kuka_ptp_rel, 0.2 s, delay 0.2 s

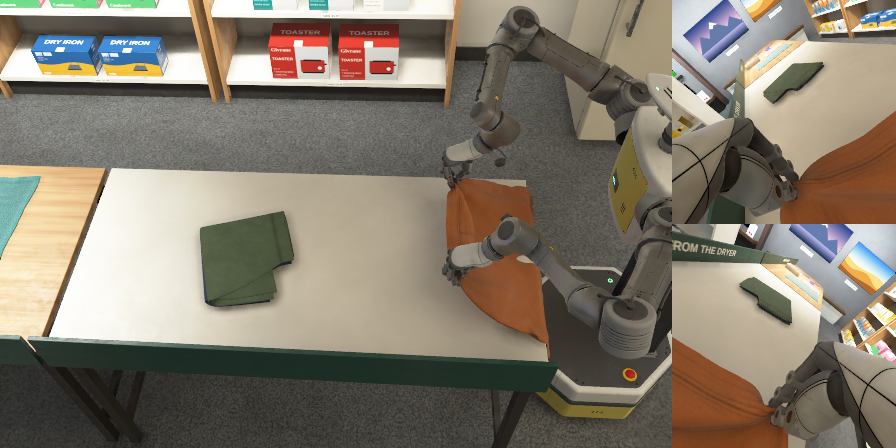R joints 102 53 -86 112 -114 73 -93, 588 -68 163, 4 0 -100, 100 0 4, 0, tips 17 42 134, 26 55 136, 4 53 135, -11 51 131. L joints 91 83 -95 137 51 -63 87, 585 264 163, 4 0 -100, -100 -1 -4, 0, tips 17 -44 134, 26 -58 137, 5 -59 135, -11 -51 132. Torso joints 622. Base. Camera 780 1273 1693, 8 -60 -79, -100 -7 -4

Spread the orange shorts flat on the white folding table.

; hold
